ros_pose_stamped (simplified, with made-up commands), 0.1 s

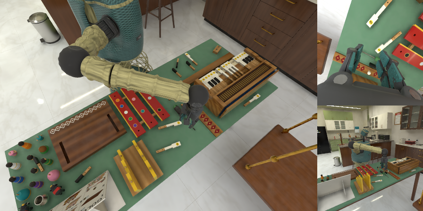R 824 -435 159, 0 1 -100, -98 18 0, 48. Base. Camera 873 -785 890, -27 41 -87, 85 53 -1
pose: {position: {x: 0.8242, y: -0.4346, z: 0.1591}, orientation: {x: -0.639, y: 0.769, z: 0.003, w: 0.001}}
gripper: {position: 0.0481}
base: {forward: 0.0000, left: 0.0000, turn_left: 0.000}

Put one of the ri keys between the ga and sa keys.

pose: {position: {x: 0.8142, y: -0.4873, z: 0.1531}, orientation: {x: -0.590, y: 0.808, z: 0.001, w: -0.002}}
